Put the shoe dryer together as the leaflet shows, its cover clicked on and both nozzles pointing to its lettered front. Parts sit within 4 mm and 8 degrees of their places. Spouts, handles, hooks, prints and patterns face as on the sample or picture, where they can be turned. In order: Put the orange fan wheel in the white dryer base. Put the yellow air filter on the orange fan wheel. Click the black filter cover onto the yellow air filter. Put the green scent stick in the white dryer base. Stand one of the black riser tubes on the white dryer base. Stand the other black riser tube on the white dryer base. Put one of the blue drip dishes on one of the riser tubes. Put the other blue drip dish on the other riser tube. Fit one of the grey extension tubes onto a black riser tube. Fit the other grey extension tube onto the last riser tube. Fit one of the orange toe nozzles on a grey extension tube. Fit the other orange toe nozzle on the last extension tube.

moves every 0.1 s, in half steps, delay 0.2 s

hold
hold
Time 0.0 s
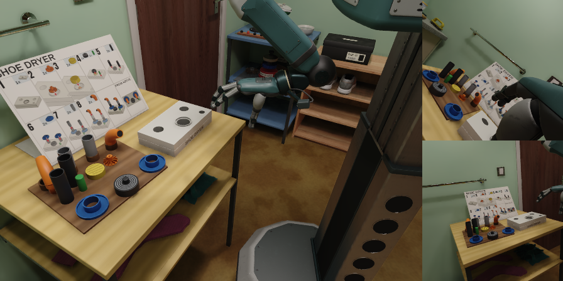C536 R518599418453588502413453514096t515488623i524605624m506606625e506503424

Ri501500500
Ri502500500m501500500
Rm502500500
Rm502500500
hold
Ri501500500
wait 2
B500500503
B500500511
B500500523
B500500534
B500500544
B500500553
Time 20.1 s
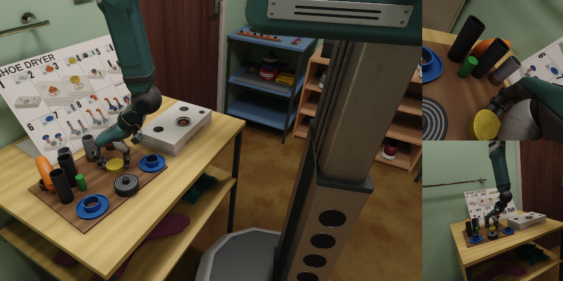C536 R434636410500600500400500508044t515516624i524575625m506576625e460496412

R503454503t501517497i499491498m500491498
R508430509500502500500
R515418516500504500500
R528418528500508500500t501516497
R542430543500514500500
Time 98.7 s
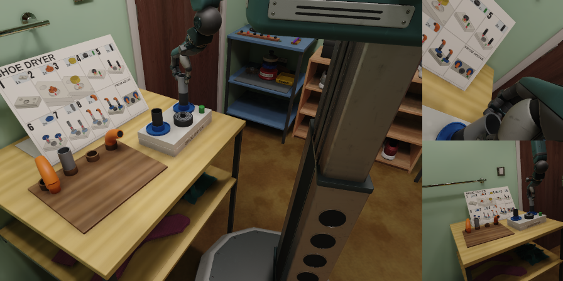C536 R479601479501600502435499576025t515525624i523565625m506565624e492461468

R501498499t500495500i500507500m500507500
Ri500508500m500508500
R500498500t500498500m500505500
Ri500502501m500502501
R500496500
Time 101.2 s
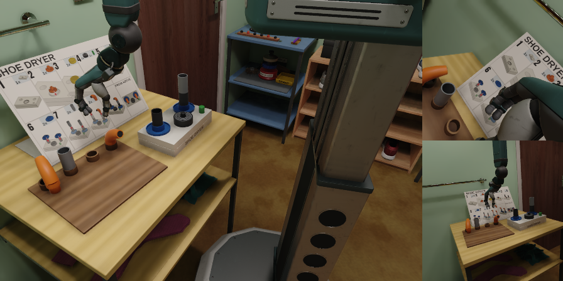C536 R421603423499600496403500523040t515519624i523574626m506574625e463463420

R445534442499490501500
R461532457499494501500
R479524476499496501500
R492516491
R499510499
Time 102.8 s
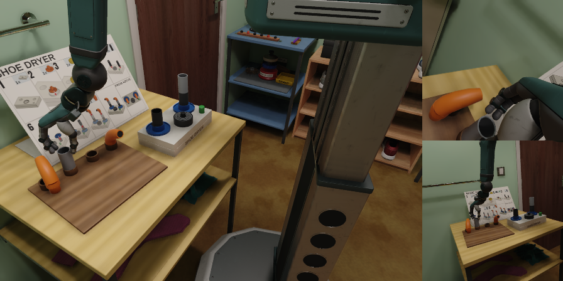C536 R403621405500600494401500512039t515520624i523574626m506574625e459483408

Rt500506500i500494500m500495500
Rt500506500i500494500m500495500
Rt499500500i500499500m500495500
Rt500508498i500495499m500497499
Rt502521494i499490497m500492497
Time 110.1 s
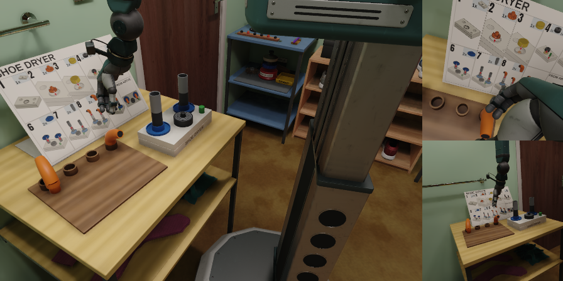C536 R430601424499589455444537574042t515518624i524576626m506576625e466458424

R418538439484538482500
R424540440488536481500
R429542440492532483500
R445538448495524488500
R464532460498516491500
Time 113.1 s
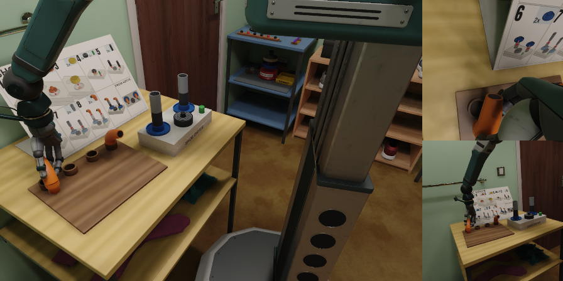C536 R398627390507580440497560580026t515526624i524566625m506567625e462506401

R500492500i497484495
R500482500
R501466501
R503450503500496500500
R515440516500480500500
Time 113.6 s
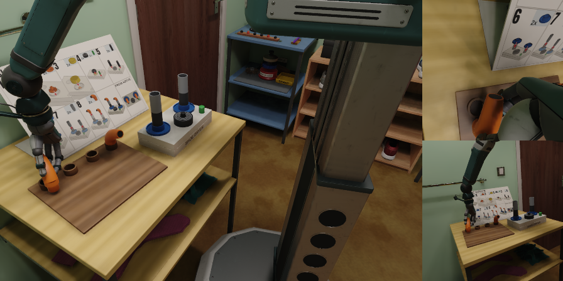C536 R398624390507580440497560580026t515526624i524566625m506567625e461501401

R525438531499462499500
R536442543499448499500
R541450549496440498500
R543456550497438497500
R543460550497438497500
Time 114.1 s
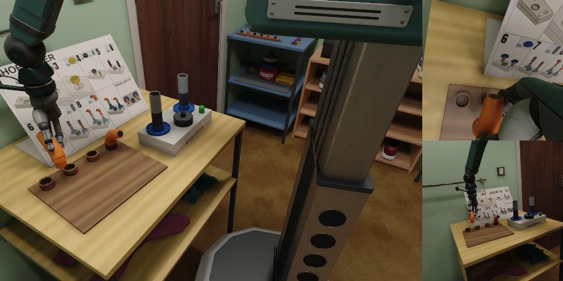C536 R407608399528579445469561572026t515526624i524566625m506567625e459480407

R544466549496436498500
R543468547497436500500
R544470546496436498500
R544470546496436498500
R546472548496436498500
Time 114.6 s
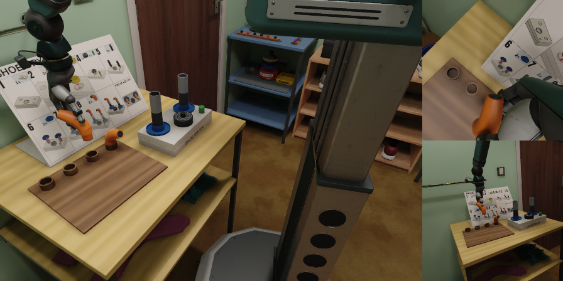C536 R418600411553578465437563545026t515526624i524566625m506567625e461469413

R547472546496438498500
R546474545496438498500
R546474545496436498500
R549474545496436498500
R549474545496436501500
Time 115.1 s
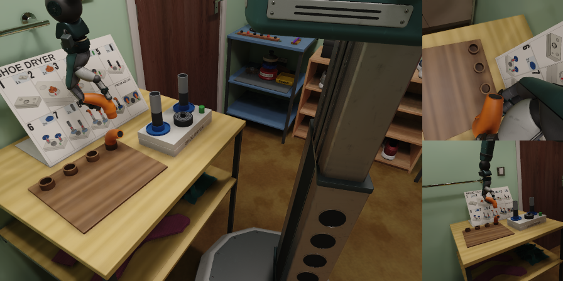C536 R432591426565576502424565496026t515526624i524566625m506567625e465457421

R550474546496436501500
R551474548496436498500
R551472548496438498500
R553472547494438500500
R556474549494436500500
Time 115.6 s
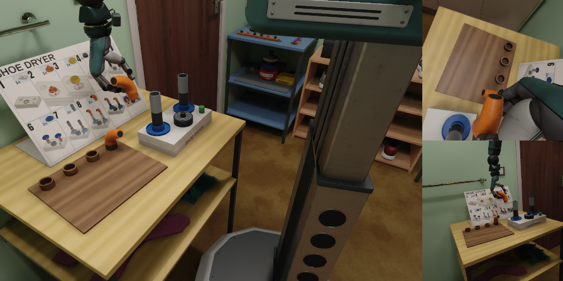C536 R444585439555577532437563455026t515526624i524566625m506567625e470449427

R557476551494436500500
R557476554494438500500t506531489i497483494
R558476555494438500500
R559478557493436501500
R562480557494436503500
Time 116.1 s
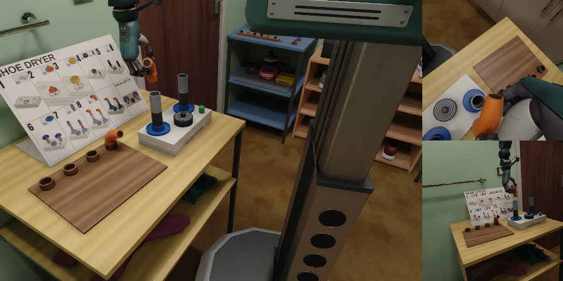C536 R460578456526580554477559423026t516526624i524566625m506567625e480437436

R562484560494438503500
R562490563494440503500
R559504560494444503500t502531489
R553514552494450503500
R537524534496464501500
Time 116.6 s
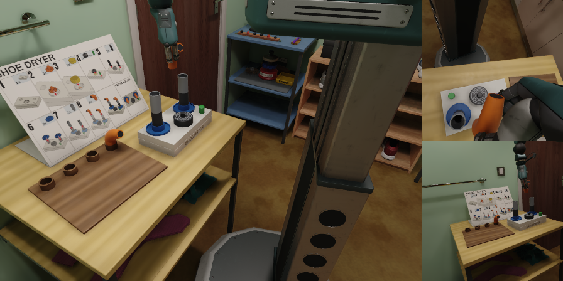C536 R476575473491583555521555419026t517526624i523566625m505567625e493432448

R519530521499480501500
R507526507500492500500
R501516501500498500500
R500508500
hold
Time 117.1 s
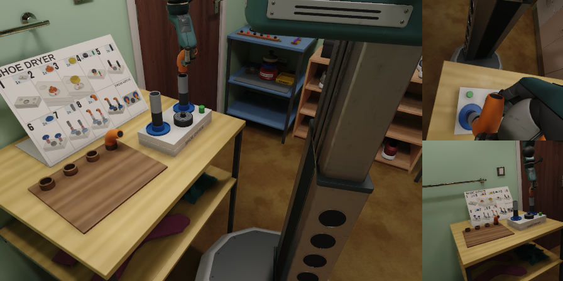C536 R481581478481584550536554423026t516526624i523566625m505567625e495437455

hold
R500506497503490503500
R503512494504482504500
R503514494503486503500
R501514499
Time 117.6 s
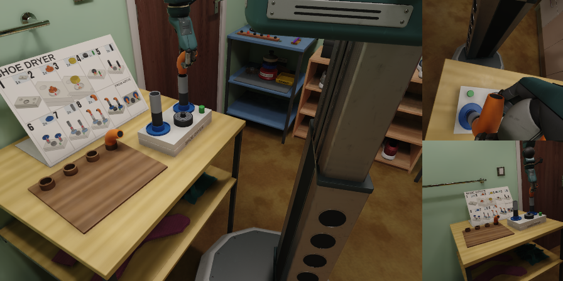C536 R481583478477584550538555426026t516526624i523566625m505567625e494437456

R500514500
R500512500500500500500
R500510500
R500512500t502531488
hold
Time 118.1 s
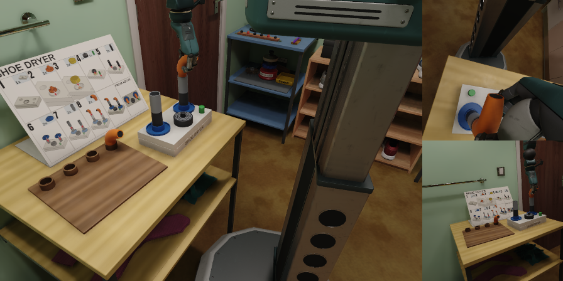C536 R482585477474583550541556428026t516525624i523566625m505566625e493440457

hold
hold
R499514501
R499520501
R499524501t501532488i498486495m501488495
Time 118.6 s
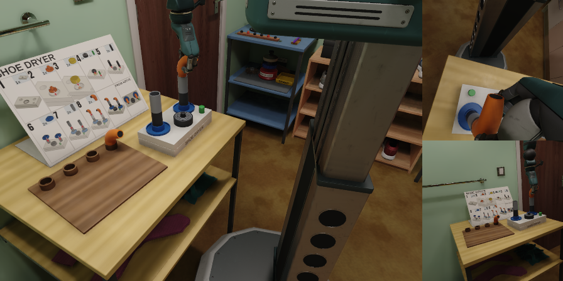C536 R482586477474583550541556428026t516524624i523564625m505565624e493441457

R499528501t502534488i498486495m500488495
R499528501
R499528501
R497526503
hold
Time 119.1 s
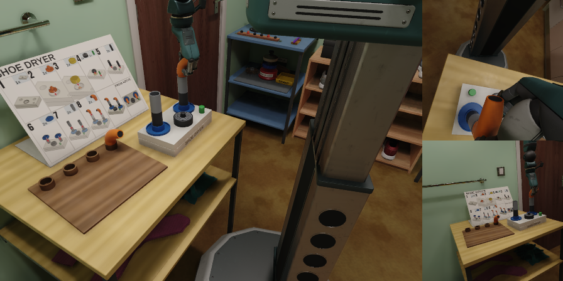C536 R482589477474582550540557428026t516521624i523561624m506563623e492443458

R499514501
R499508501
R497504503
R499502501
hold
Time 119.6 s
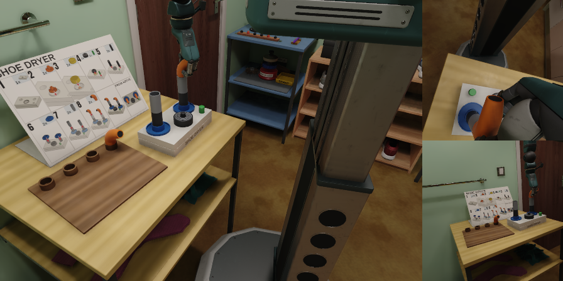C536 R482589477474582550540557428026t516521624i523562624m506563623e492443458

hold
R498512504493506493500t503534489i499486495m500488495
R498518507489510488500
R500520503497506497500
R504524496507502507500
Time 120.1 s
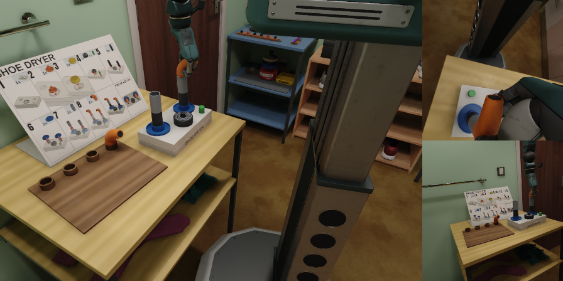C536 R482589477479585548540552425026t516522624i524562624m506564623e492444459

R507524493514500512500t503536488i498489496
R507522493514500512500
R500518500501500501500
R494514505488500487500
R491512511481500482500
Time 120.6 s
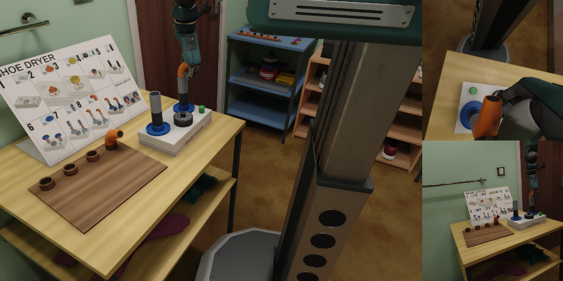C536 R483591476472579555534562429027t516520624i524560624m506562623e491445459

R491514511482500484500
R497516506495500494500
R504520499505500506500
R506522497505500506500
hold
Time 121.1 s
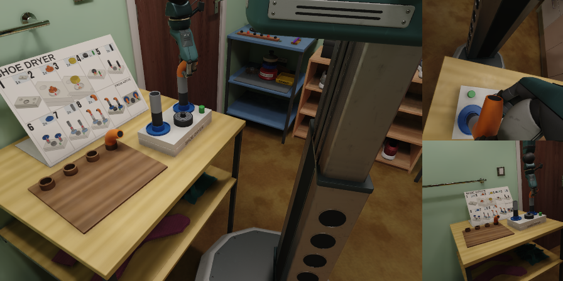C536 R482591477477583551538556426026t516520624i524560624m506563623e491445459

R498516504
R498510504
R500506503
R500504503
R499504501
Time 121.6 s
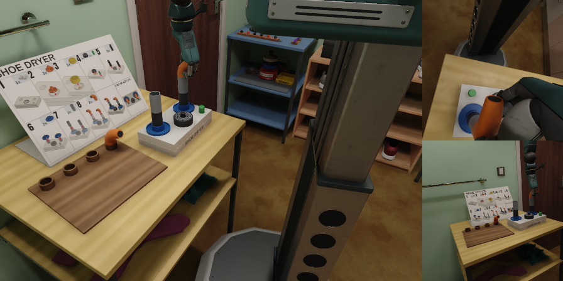C536 R482591477476582551537557427026t516520624i524561624m506563623e492444459

hold
Rt503535488i498487495
hold
Rt502527493i498490497m500491497
R500504503t500509499i499497499m500497499
R500502503t500499500i500501500m500501500
Rt500497500i500503500m500503500
R500502500t500495499i500505500m500506500
Rt500494500i500512501m500511501
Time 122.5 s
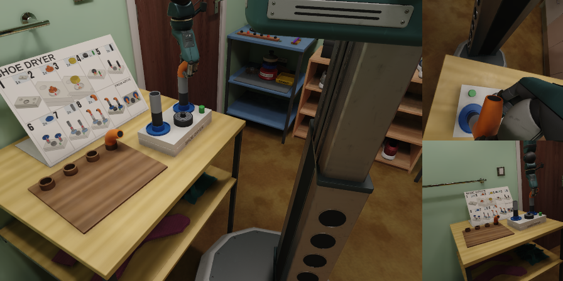C536 R482590477476583551537556426029t515520625i524563625m506564624e492444459

R500500500t500498500i500510501
Rt500501500
hold
R501496499t500502500i500501500
R505480487
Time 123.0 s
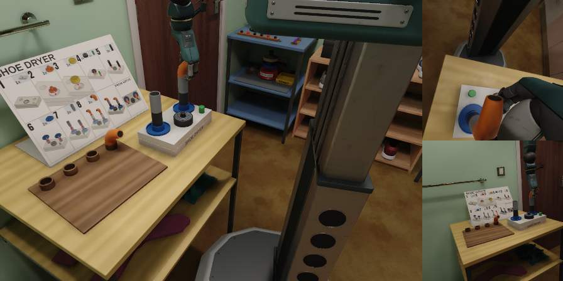C536 R482591477476583551538556426044t515515624i524575625m506575625e492444459

R511460476500498500500
R513448467500496500500
R510446461500494500500
R491464454501494501500
R469490447501496501500
